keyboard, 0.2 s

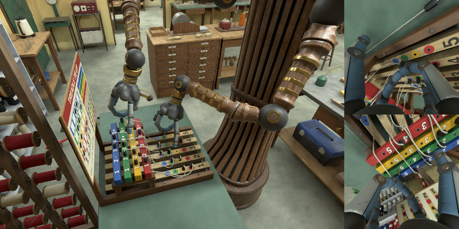R -245 604 730, -32 93 -18, -81 -37 -45, 0, tips 0 -7 166, 115 0 178, -1 7 166, -115 0 177. L -47 748 777, -33 93 -18, 81 38 45, 0, tips 0 7 164, 116 0 177, 1 -8 164, -116 0 177. Base. Camera 853, 0 63 77, 100 1 0

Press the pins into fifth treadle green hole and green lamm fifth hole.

-
